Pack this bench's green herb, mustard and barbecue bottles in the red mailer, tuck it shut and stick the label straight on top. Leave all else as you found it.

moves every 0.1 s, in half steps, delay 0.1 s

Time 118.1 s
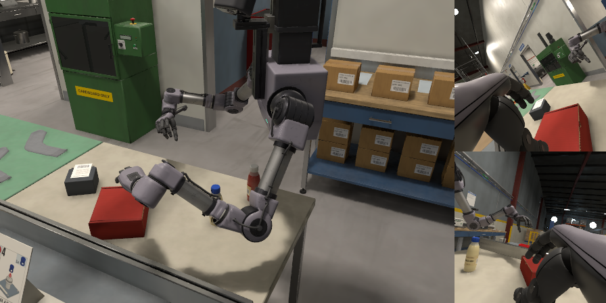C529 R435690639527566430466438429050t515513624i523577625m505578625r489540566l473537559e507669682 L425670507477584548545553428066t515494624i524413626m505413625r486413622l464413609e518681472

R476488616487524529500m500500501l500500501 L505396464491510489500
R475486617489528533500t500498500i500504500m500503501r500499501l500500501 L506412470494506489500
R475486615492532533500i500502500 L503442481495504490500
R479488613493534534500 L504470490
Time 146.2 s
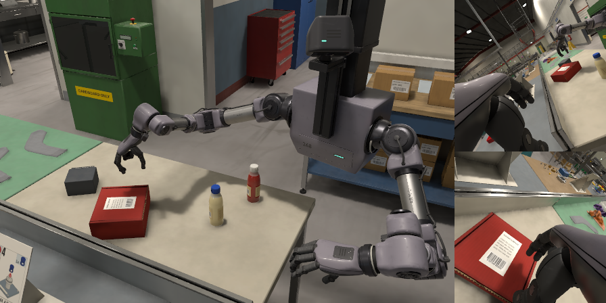C529 R408686561515599501402515492060t515509624i524584625m505585625r489540566l473537559e478665619 L549667413461589524585544470066t515494624i524413626m505413625r486413622l464413609e631685437

done
